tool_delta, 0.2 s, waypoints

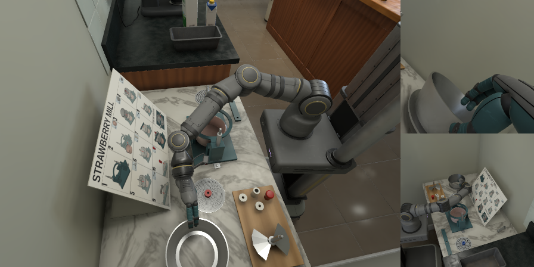R -5 579 135, 10 82 -56, 14 -57 -81, 31, tips 12 18 104, 17 60 106, 3 61 105. Base. Camera 666, 2 80 60, 100 -3 0

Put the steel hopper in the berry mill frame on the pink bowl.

R500487524500500500499t500501500i500498500m500499500 B500500500
